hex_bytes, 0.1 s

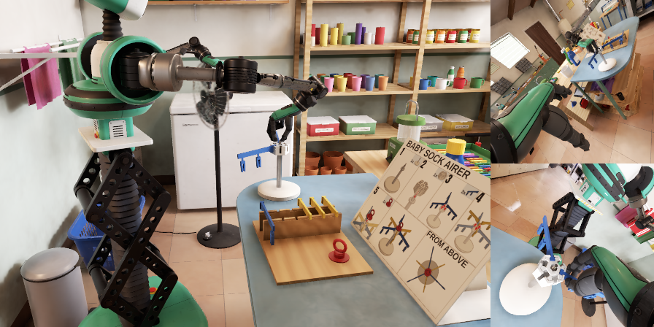R 113 406 1313, -9 99 3, -99 -10 9, 2, tips 15 37 124, 24 53 126, 6 55 126, -11 43 56, -22 41 51. L -124 280 1767, 19 97 -17, -75 26 61, 96, tips 15 12 123, 21 -106 124, 4 -106 125, -13 -107 122, -28 -104 102. Base. Camera 585, 0 35 94, 100 1 0

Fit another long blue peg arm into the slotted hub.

8008007F8800800800F5E7FF7E980280080E80180180F803800800800800800800800800800800800800000800800800800800800800800800800800800800800800800800800
